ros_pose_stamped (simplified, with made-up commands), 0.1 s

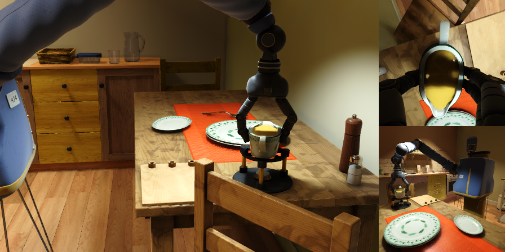R 845 -228 890, -2 -3 -100, -91 41 1, 76, tips 0 -52 176, 15 46 178, -15 47 178. Base. Camera 430 -1298 1254, 18 94 -29, 98 -18 1
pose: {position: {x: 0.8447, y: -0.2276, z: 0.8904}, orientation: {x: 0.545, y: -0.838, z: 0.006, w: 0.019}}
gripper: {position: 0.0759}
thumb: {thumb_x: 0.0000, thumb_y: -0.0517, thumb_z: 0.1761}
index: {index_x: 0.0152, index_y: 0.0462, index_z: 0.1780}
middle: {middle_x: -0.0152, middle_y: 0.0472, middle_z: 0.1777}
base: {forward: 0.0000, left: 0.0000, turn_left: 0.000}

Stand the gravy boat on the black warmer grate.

pose: {position: {x: 0.8447, y: -0.2269, z: 0.8893}, orientation: {x: 0.545, y: -0.838, z: 0.010, w: 0.019}}
gripper: {position: 0.0612}
thumb: {thumb_x: 0.0000, thumb_y: -0.0319, thumb_z: 0.1736}
index: {index_x: 0.0152, index_y: 0.0293, index_z: 0.1755}
middle: {middle_x: -0.0152, middle_y: 0.0299, middle_z: 0.1752}
